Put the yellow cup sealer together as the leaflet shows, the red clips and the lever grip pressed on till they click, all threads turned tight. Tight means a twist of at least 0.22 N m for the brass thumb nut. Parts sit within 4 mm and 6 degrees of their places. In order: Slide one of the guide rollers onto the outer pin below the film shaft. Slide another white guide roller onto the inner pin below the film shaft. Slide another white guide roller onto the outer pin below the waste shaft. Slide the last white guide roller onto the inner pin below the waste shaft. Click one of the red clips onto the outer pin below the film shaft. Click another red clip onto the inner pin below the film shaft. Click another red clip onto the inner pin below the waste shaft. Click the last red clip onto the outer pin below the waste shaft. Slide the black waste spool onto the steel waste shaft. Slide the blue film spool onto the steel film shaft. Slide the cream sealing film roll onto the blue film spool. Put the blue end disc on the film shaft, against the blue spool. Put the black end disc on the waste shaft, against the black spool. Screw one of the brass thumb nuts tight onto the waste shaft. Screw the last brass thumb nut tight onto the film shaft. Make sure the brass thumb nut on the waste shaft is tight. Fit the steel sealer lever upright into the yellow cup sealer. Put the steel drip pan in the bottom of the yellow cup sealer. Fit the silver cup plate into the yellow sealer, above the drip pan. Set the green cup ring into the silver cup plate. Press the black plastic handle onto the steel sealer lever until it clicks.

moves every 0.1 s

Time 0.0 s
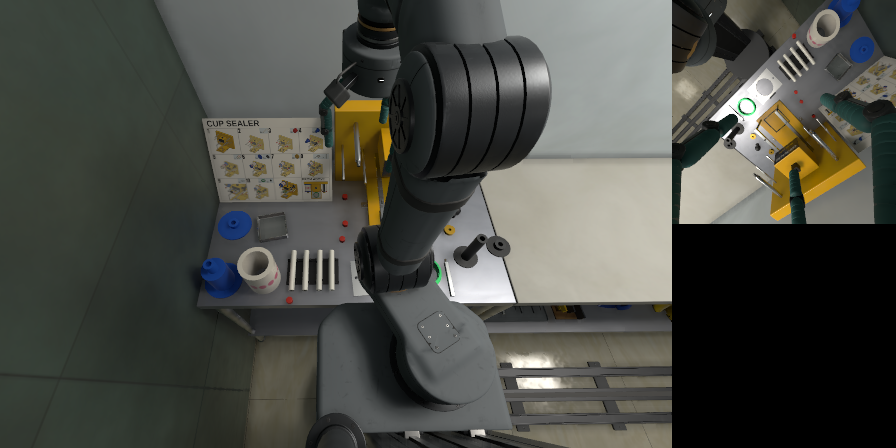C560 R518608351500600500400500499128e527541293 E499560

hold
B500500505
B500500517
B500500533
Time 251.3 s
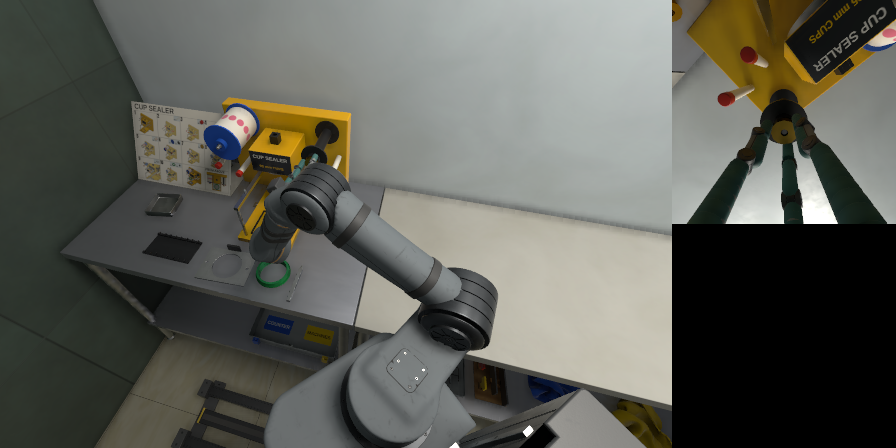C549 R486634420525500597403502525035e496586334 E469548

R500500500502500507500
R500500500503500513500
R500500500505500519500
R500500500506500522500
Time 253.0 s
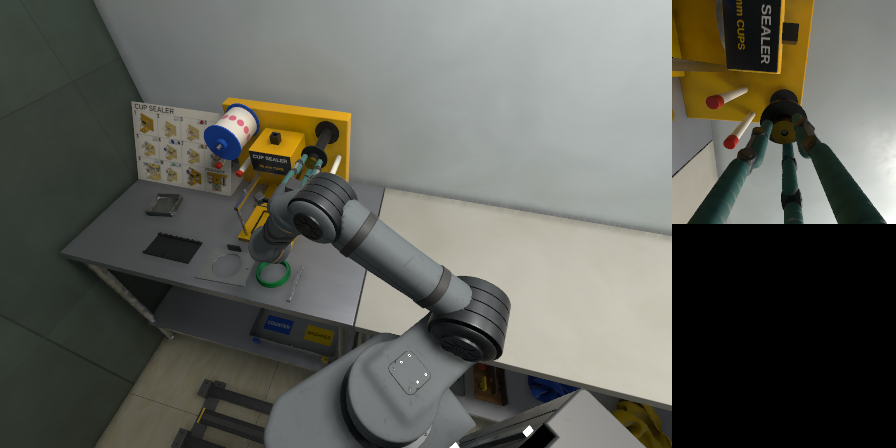C549 R485635420525500597430431518035e499588331 E469548

hold
hold
hold
R500500497500500500511
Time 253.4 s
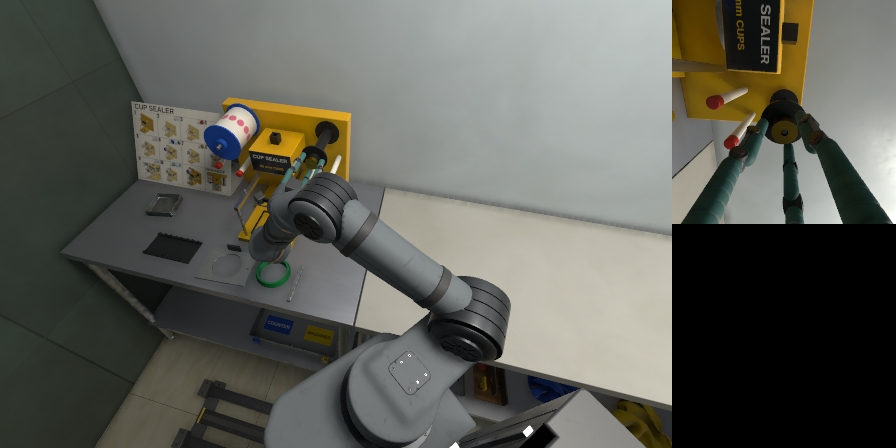C549 R485635420525500597431430518048e499588331 E469548

R499500484499502500500
R500501471497505499500
R506503469494509498500
R514505474491513497500
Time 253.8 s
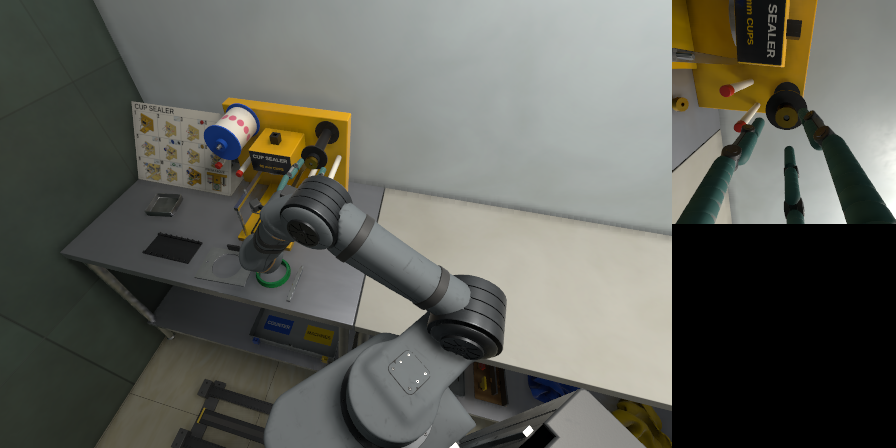C548 R486635411531504595431432526059e496586327 E469548

R518506479489515497500
R519507481488516498500
R519508482488516498500
R518509482488515499500
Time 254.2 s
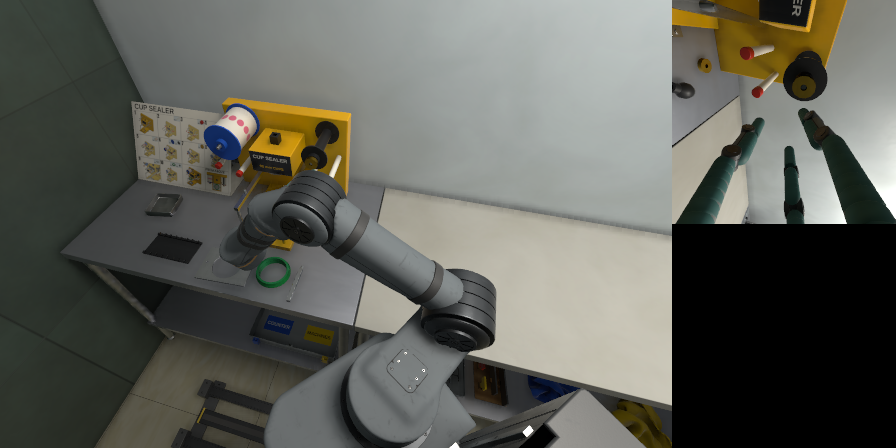C549 R494638402552518583438442552059e494583326 E469548

R518510482487514500500
R517510481487514500500
R516511481487514501500
R515512481487513502500
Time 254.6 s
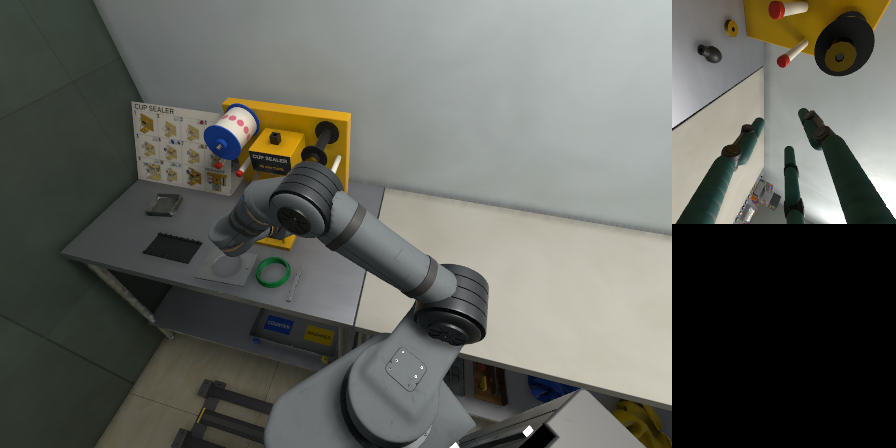C549 R502643393568533566451454574059e493581329 E469548

R514511481487513503500e503499508
R513511480487513503500e504501508
R512512480487513504500e504498510
R510513480487513505500e504498511
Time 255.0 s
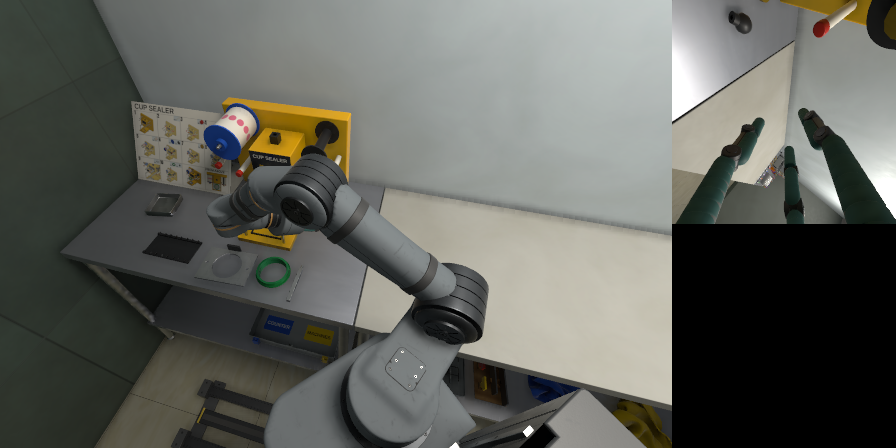C549 R507648385576548544469468589059e495580332 E469548

R508513481487513506500
R507513481487512507500
R505513482488512508500
R504513482489512509500
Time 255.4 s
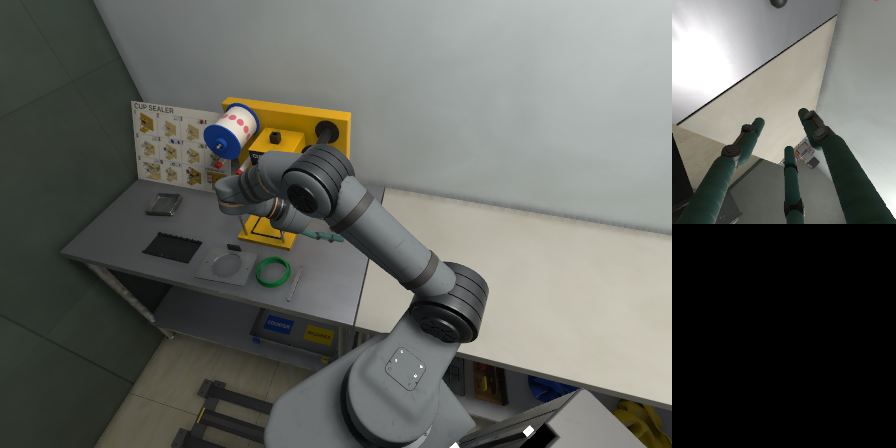C549 R510653376577561519488484598059e498579337 E469548

R502513483489512510500
R501513485489511511500
R499513487490511512500
R497512488490511512500
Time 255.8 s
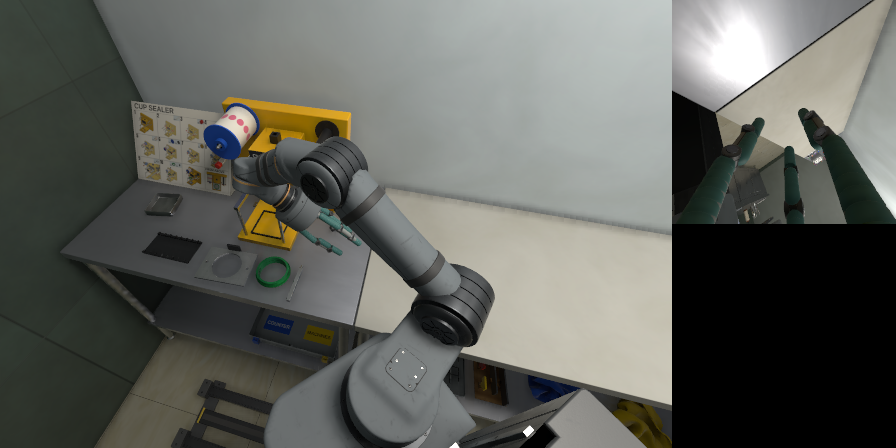C549 R510659369567574496507500600059e503578341 E469548

R496512489491511513500
R495513491492511513500
R494512494493511514500
R493512497494510515500
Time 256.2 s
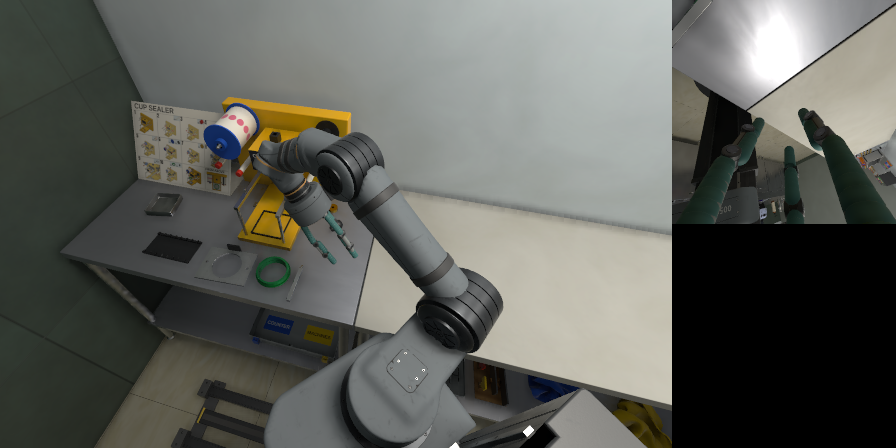C549 R508664366549584476521515597059e510579346 E469548

R492512499495510515500
R492511501496511515500
R491510504497511515500
R491510508498511516500
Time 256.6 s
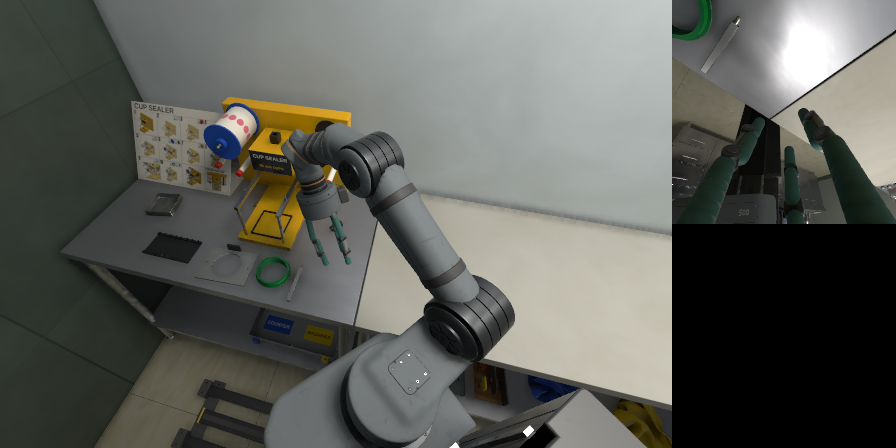C549 R504669366525590464531527591059e519581349 E469548

R491510511500511516500
R491510513501511516500
R491509515501511516500
R492509519502511515500
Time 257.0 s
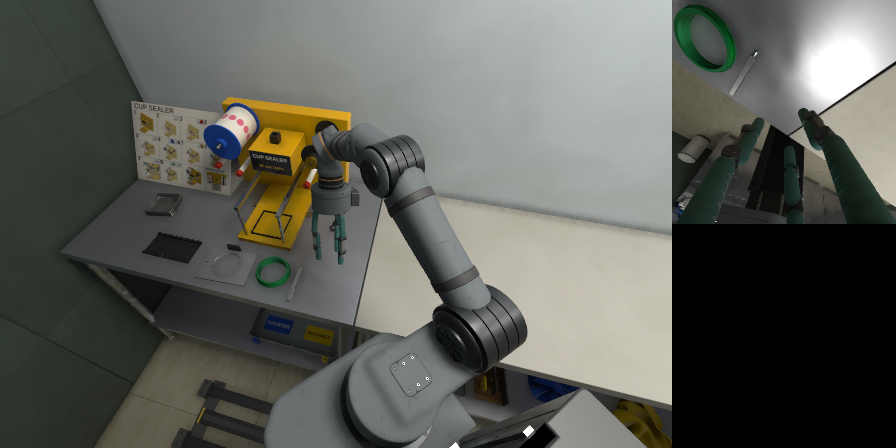C549 R500673372497593462538536585059e529584352 E469548

R494509523504511515500
R494508525505512515500
R496507527505512514500
R497507531506512514500e521506505
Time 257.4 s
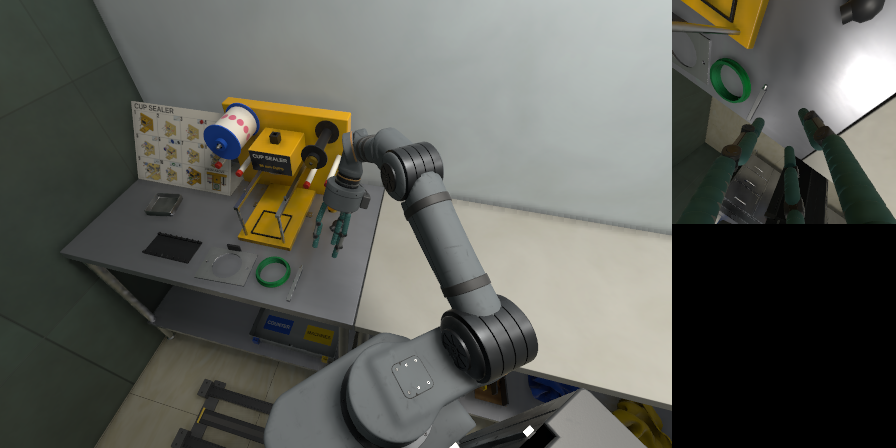C549 R497677382472591470544540580059e538588353 E469548

R499508534507512514500e521502506
R501508535508512513500e520503505
R503507537508513511500e518505505
R505506539509513511500e518507506
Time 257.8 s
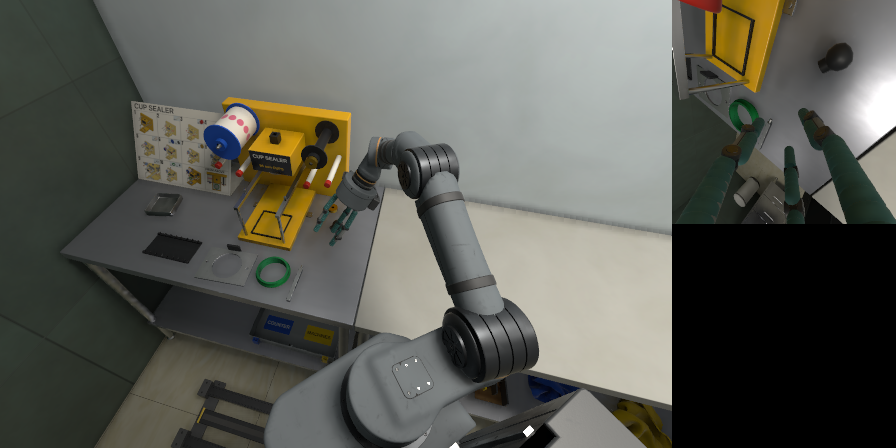C549 R498680398451586486551541575059e546590356 E469548

R507507542509514510500e517507506
R510507544510514509500e516511507
R512508546510514509500e517518503
R515508547510514508500
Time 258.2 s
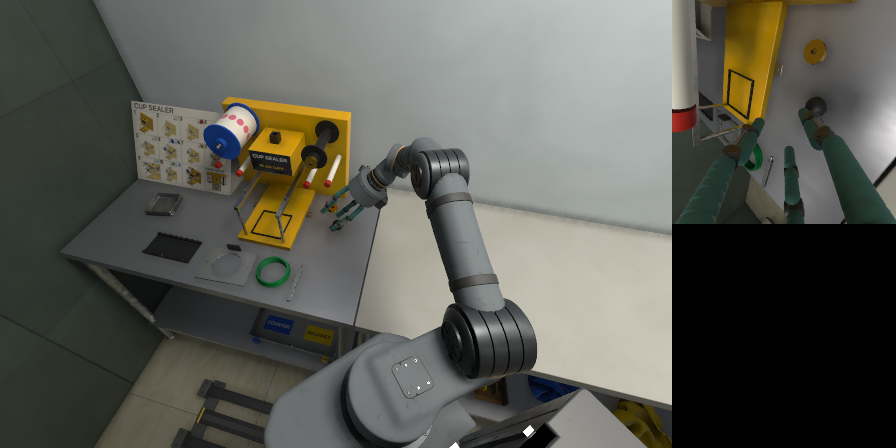C549 R502683417438578509560540570059e554596359 E469548

R518508550510514507500
R518510549510514506500
R508513539507510504500
R498515526505506502500
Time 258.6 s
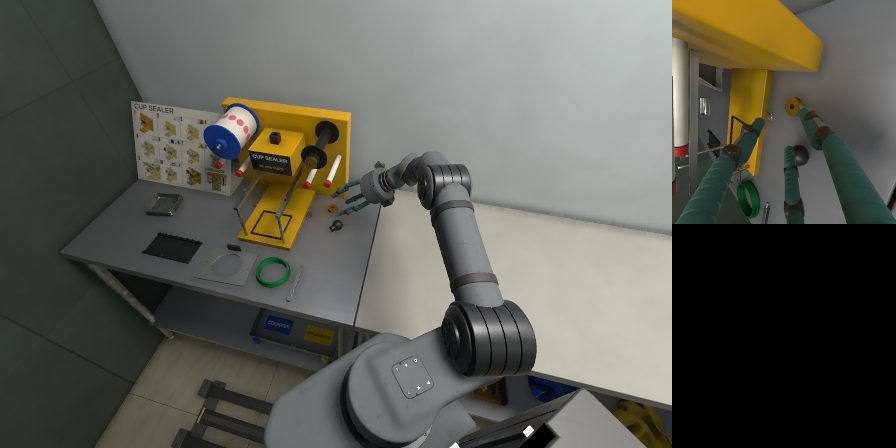C549 R508687437435570529569537562059e558607363 E469548

R492513514503503501500
R492508506
R495504502
hold
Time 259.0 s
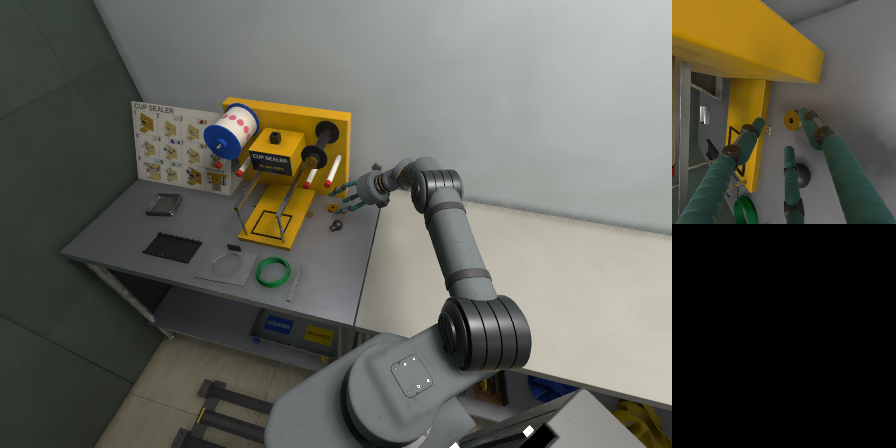C549 R506691441435569533570537562059e557611365 E469548

hold
hold
R494505503500501500500
R489511507
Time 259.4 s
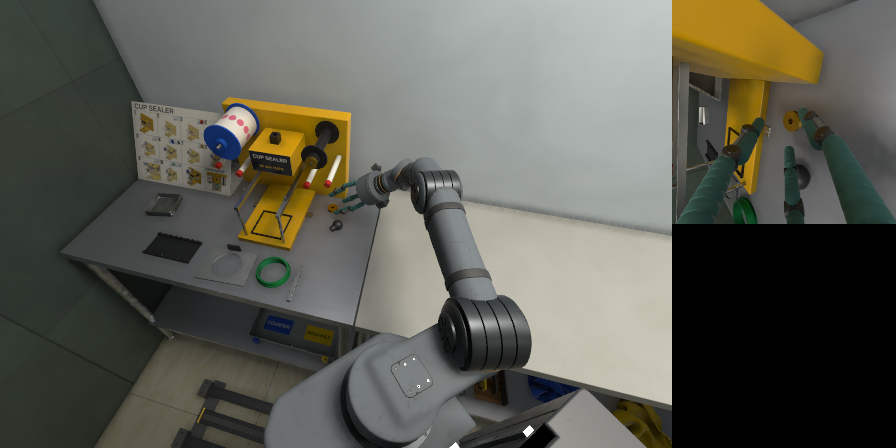C549 R505692441435569533570536561059e556612366 E469548

R487513508
R490511507500501499500
R493509504
R495505502
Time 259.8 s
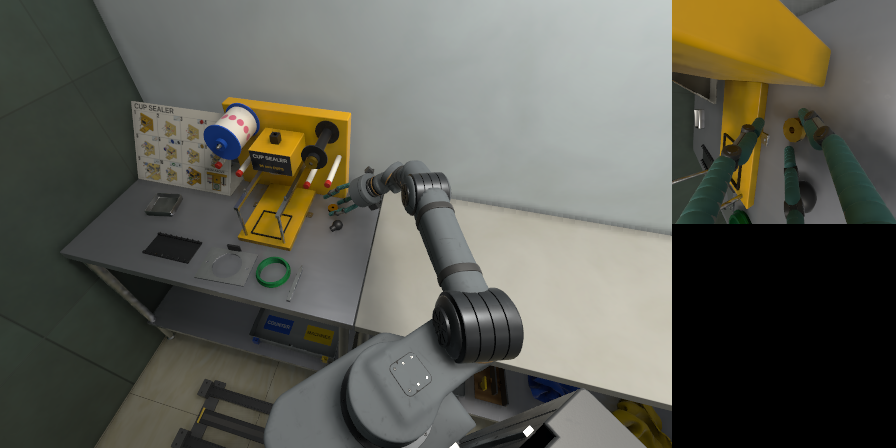C549 R500697444436569534571536560059e553616369 E469548

R498503502
R499501501
hold
R500500499500500500481
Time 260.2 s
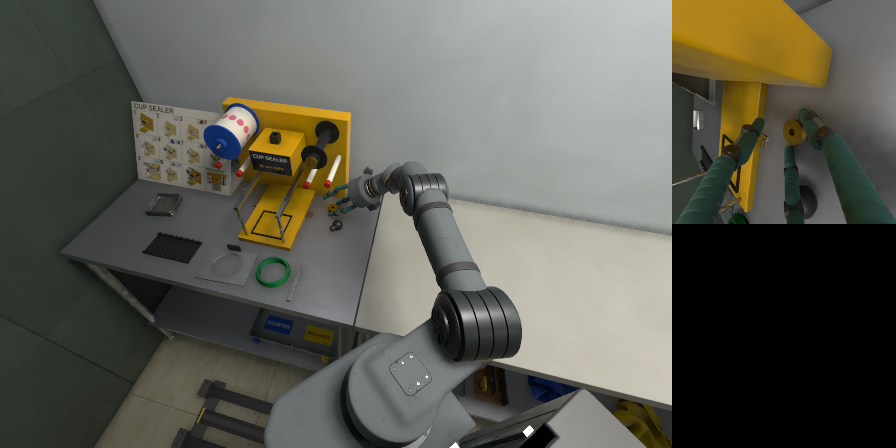C549 R500697444436569534571536560059e552616369 E469548

R500500500
hold
hold
hold
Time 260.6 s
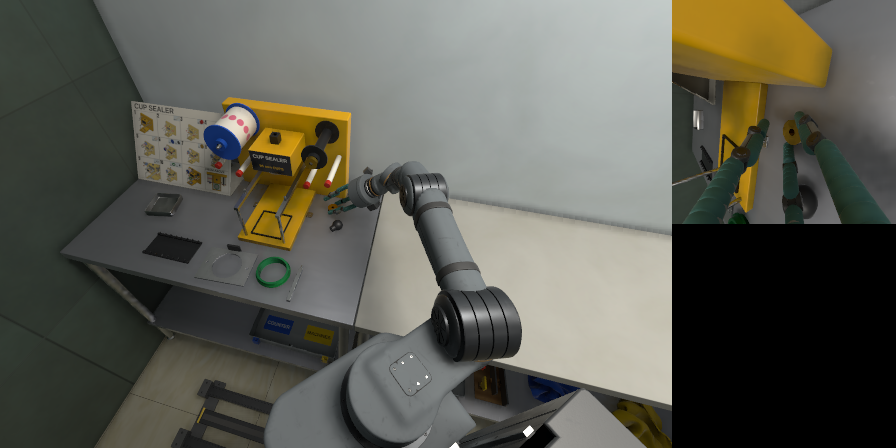C549 R500697444436569534571536560044e552616369 E469548

R500500500500500500494
hold
hold
hold
hold
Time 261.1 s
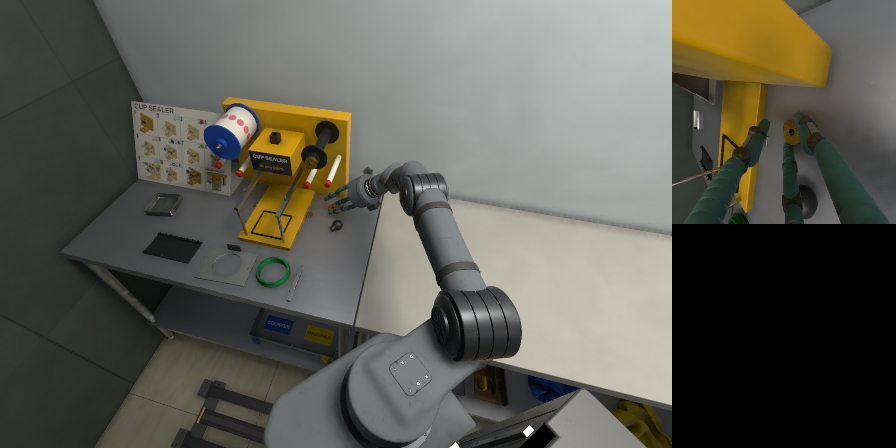C549 R500697444436569534571536560043e552616369 E469548

R510498497
R520496495e514499494
R526496494
R526499493
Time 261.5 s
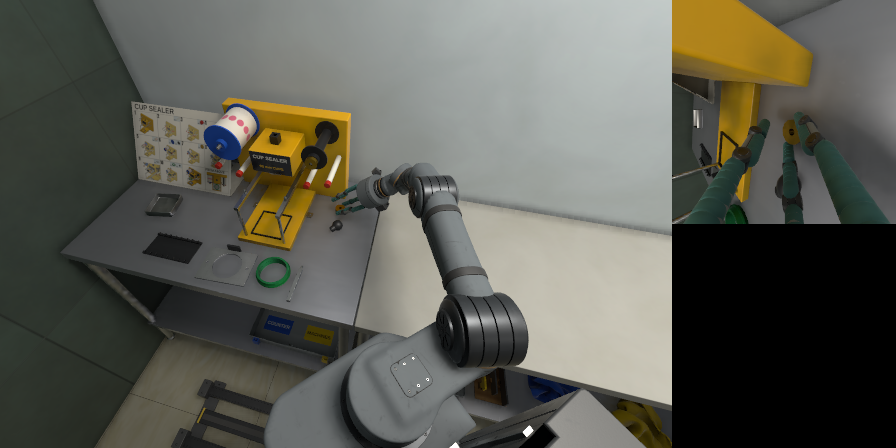C549 R508696443436569534571536560043e556616367 E469548

R525501494
R525500494
R521501495
R515503496500500500517
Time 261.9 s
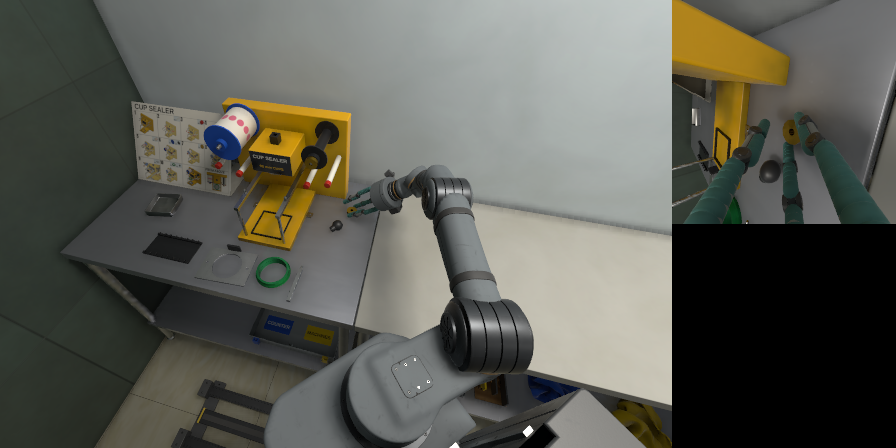C549 R518697440436569534571536560043e563616365 E469548

R507503498
hold
hold
hold
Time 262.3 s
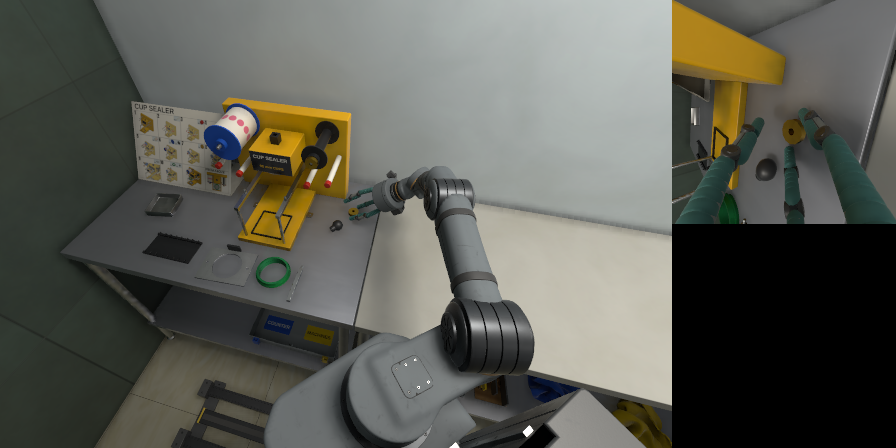C549 R519697440436569534571536560060e565616364 E469548

hold
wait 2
R509490496499500500494
R515479493498499499500
R510472497495496495500
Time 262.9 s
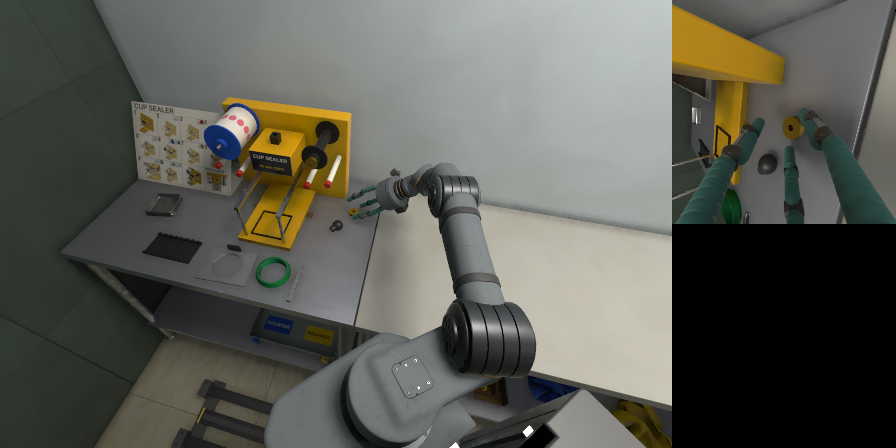C549 R523693438437570533571536560057e567612363 E469548

R498473503491493491500e486475519
R491480507489493487500e476481523
R491486506489495485500e471485523
R494489504490497485500
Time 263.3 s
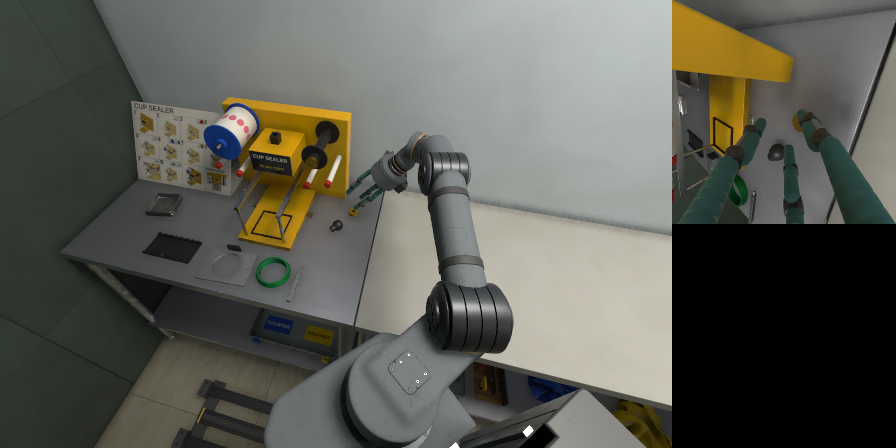C549 R521684440447583517572533562054e558603371 E469548

R496493503491499484500
R496497503492500483500
R496499502493501483500
R497501500494502482500
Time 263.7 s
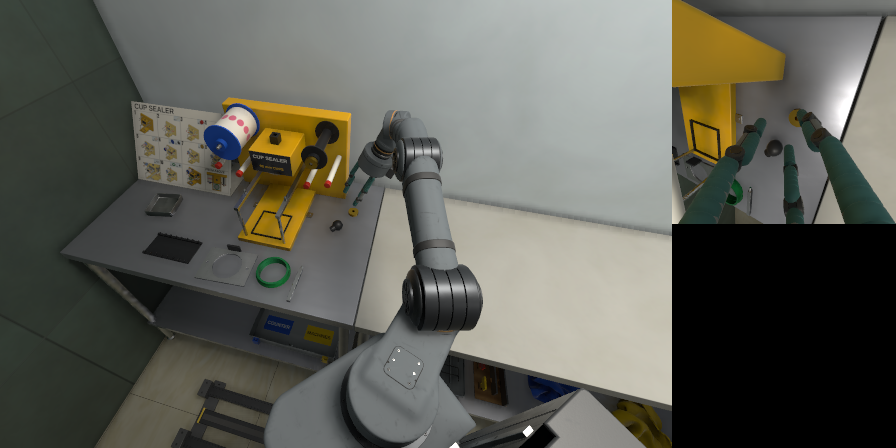C549 R519682441468595506578523558054e545600379 E469548

R498503499495503482500
R499505499496504482500
R501508498497505483500
R500514498498504488500
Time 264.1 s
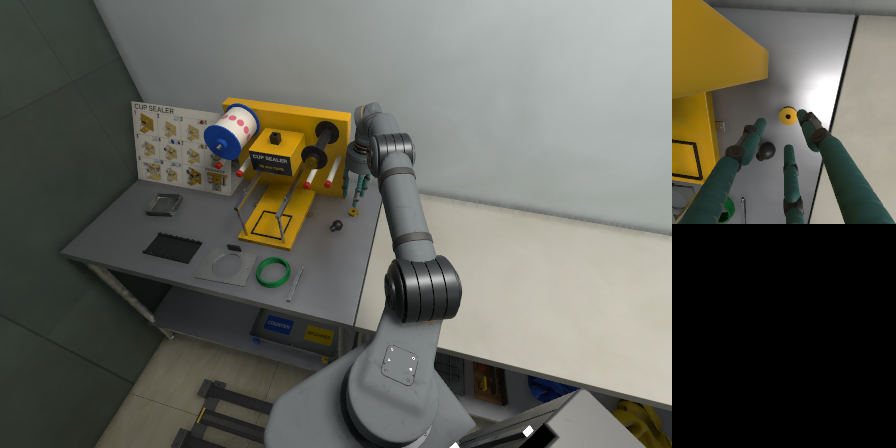C549 R519684440493600501585506552054e532600382 E469548

R500519499499502493500
R500517500
R501512500
R500505500
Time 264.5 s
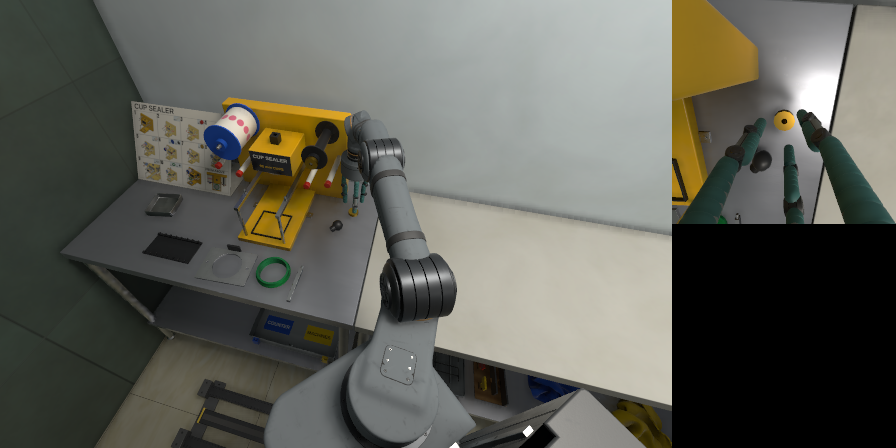C549 R519691440499600500586501551054e529604383 E469548

hold
hold
R500500500500500499500
hold
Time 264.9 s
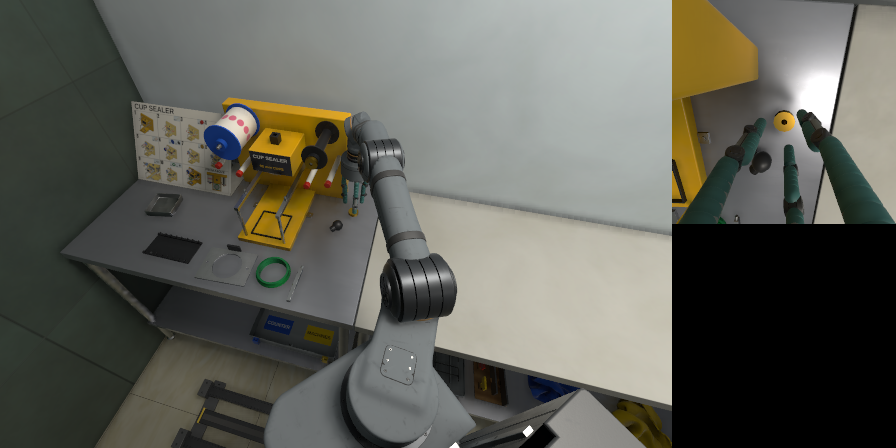C549 R519691440500600500586500551054e528604383 E469548

hold
R500509499
R500518498501500500500
R500520499
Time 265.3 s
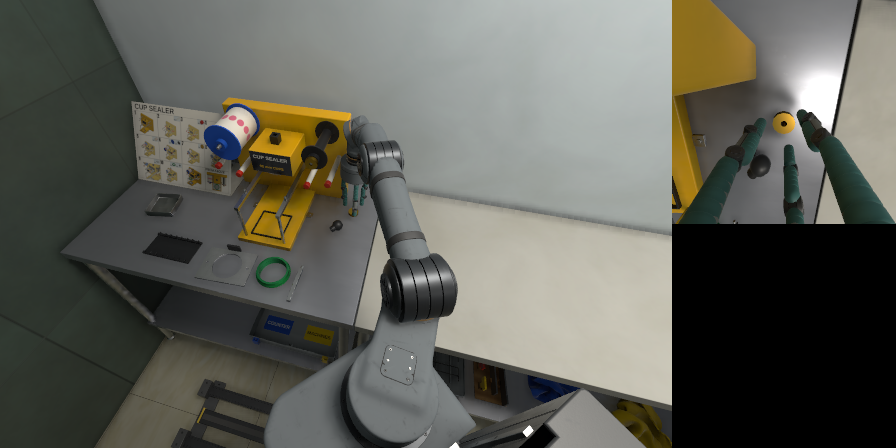C549 R519695439500600500586500551054e529606383 E469548

R500516500
R499512501
R499508501
R500504500
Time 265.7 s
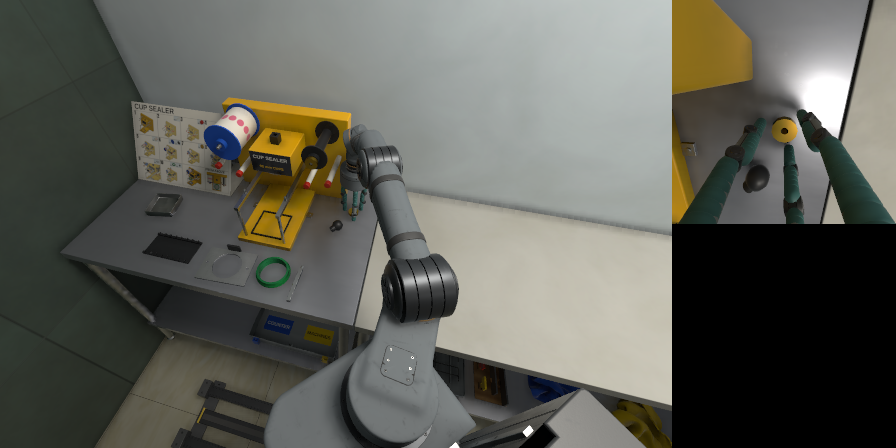C549 R519701439500600501586500551054e528609384 E469548

hold
hold
R500500501500500500460
R500500501500500499460
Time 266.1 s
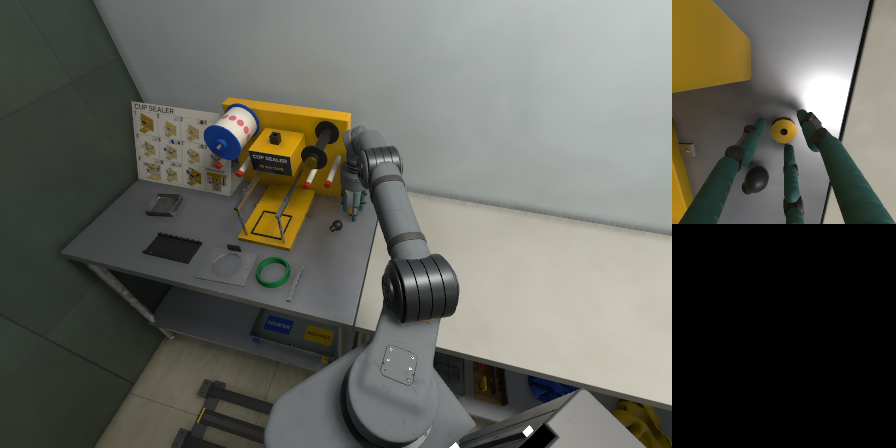C549 R519701439500600501586500551054e528609384 E469548

R500500500500500499460
R500500499500500500460
R500500500500500500460
R500500500500500500490
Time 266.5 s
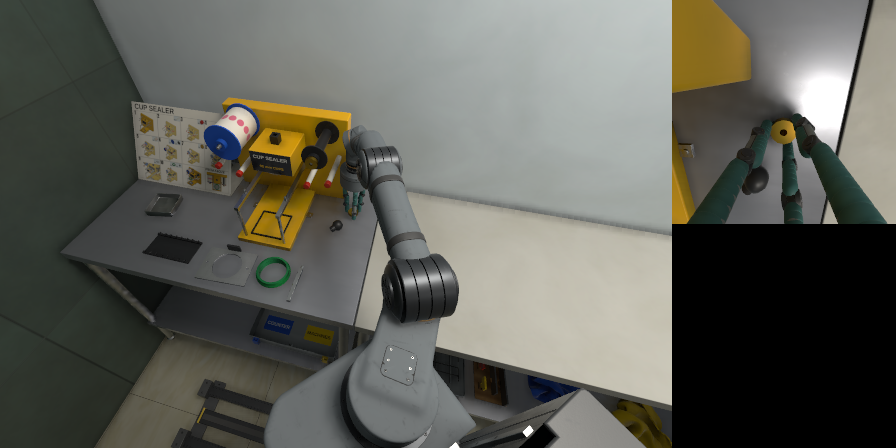C549 R519701439501600501586499551036e528609384 E469548

R500500500500500500490
R500500500500500500490
hold
hold
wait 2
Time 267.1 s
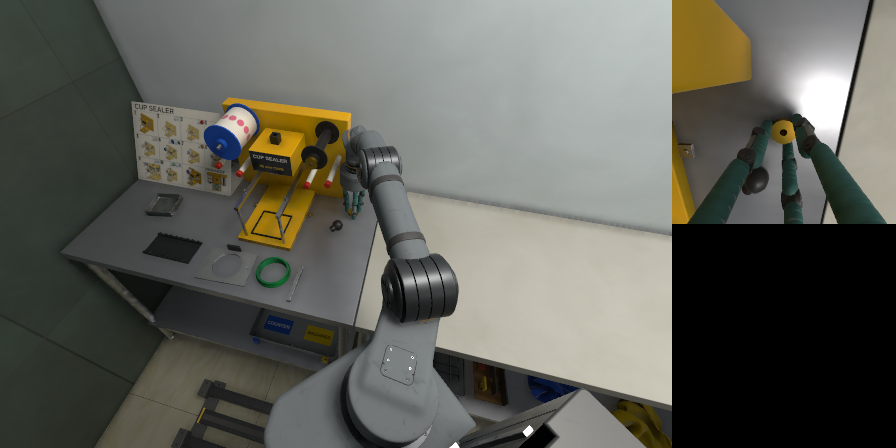C549 R519701439501600501586499551035e528609384 E469548

R500486500
R500473500e502487497
R500469500e501485497
R500475499
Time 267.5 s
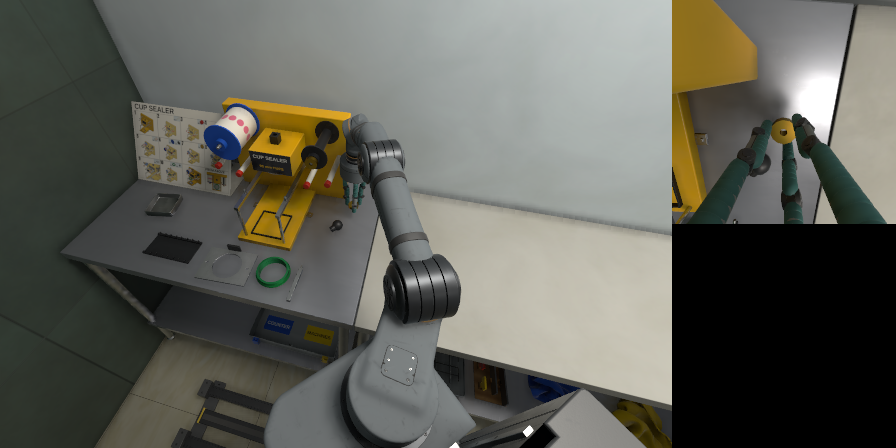C549 R519691440501600501586499551035e528604383 E469548

R500486499
R500495500
hold
hold
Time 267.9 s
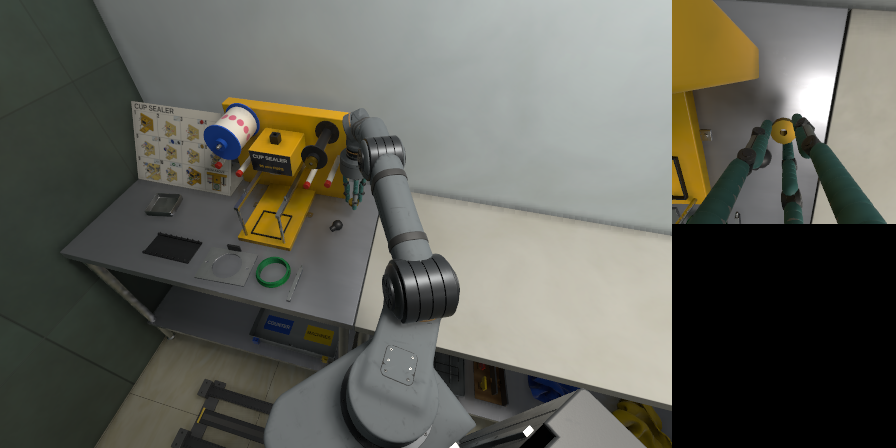C549 R519688439501600501586499551035e528602382 E469548

B501500499
B503503491
B506507476
B512511460
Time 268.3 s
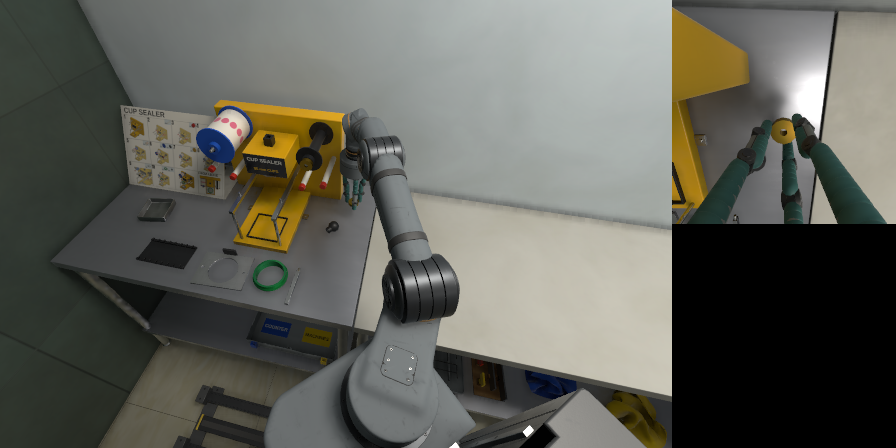C548 R519688440501600501586499551035e527602382 E469548

B515516446
B517520437
B518522432
B516522433
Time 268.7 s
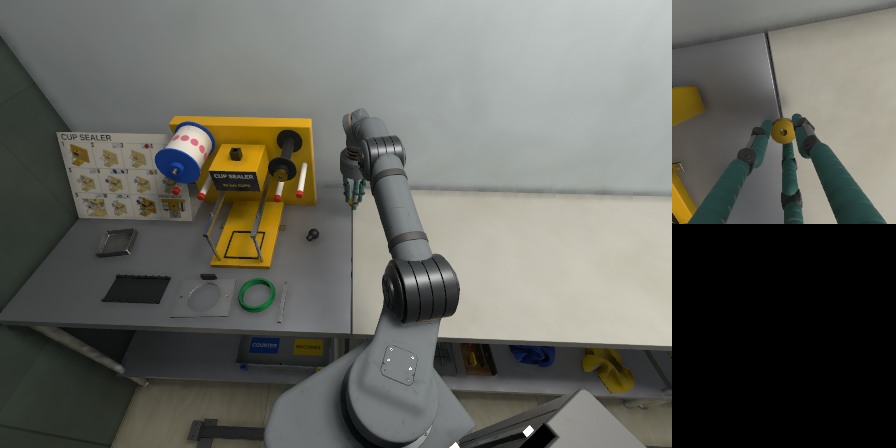C549 R519688439501600501586499551035e527602382 E469548

B514521439
R500500500 B511518448
B507513463
B503507479
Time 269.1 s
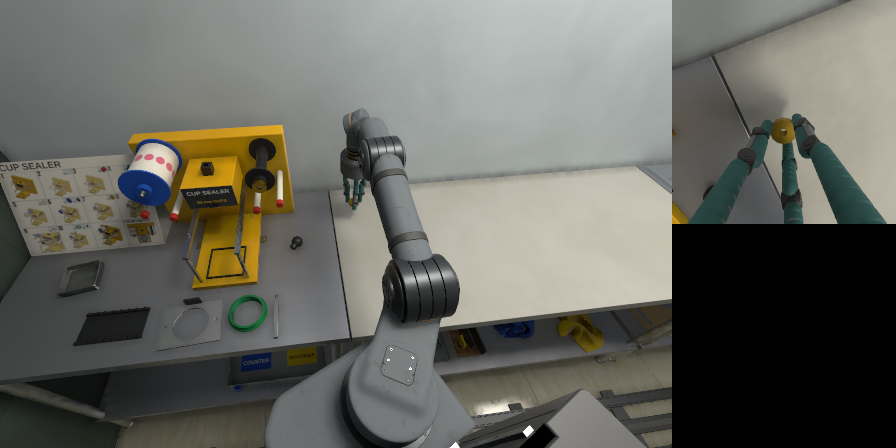C549 R519688439500600501586499551035e529602382 E469548

hold
hold
hold
hold
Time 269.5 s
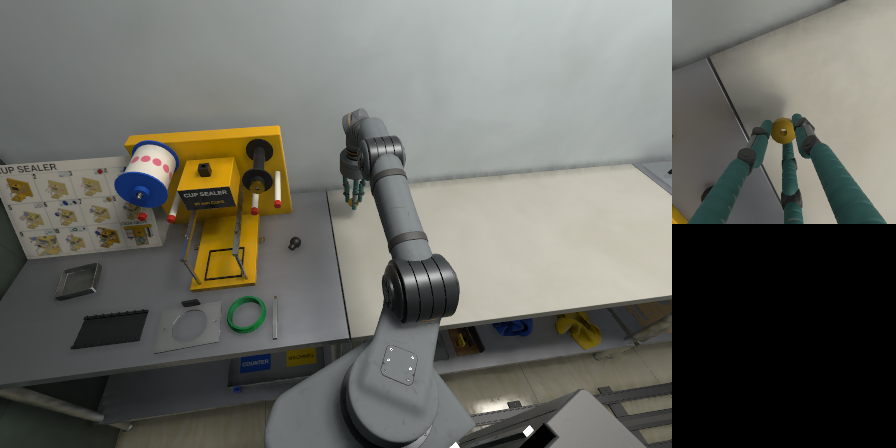C549 R519688439501600501586499551035e528602382 E469548

hold
hold
E506499
E526498
E549496
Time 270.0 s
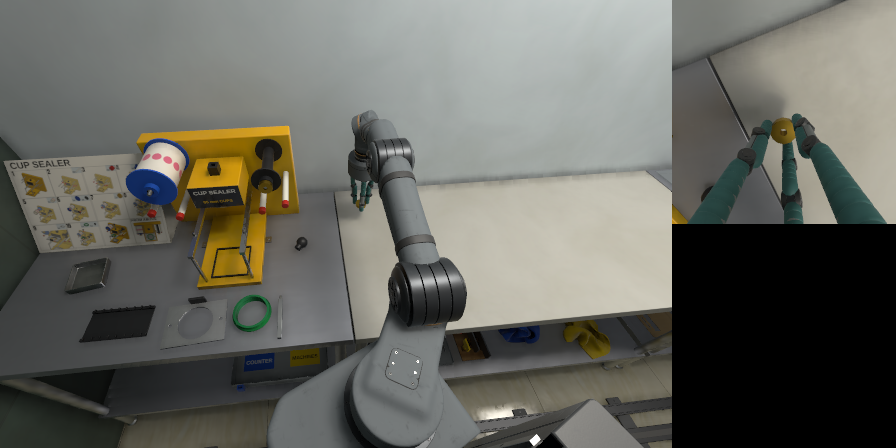C548 R531689438501600501589499546035e537602381 E472548

E562496
E554496
hold
hold
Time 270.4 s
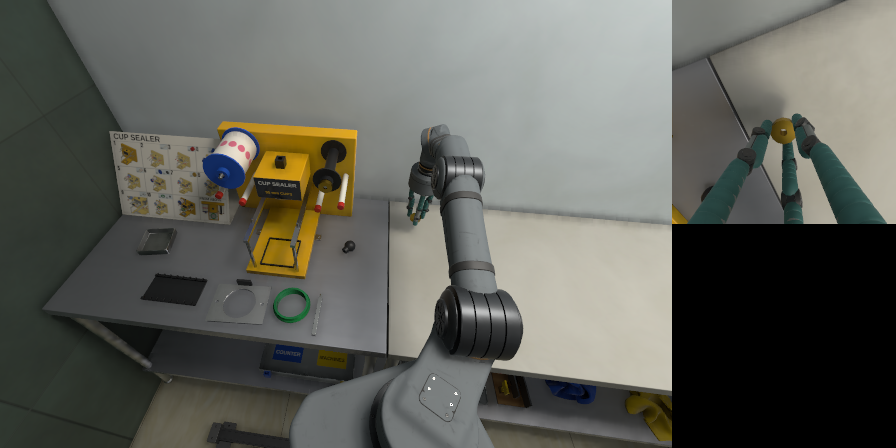C547 R574689428501600500596499526035e568602370 E485547

hold
hold
hold
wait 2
R493486499501498498500
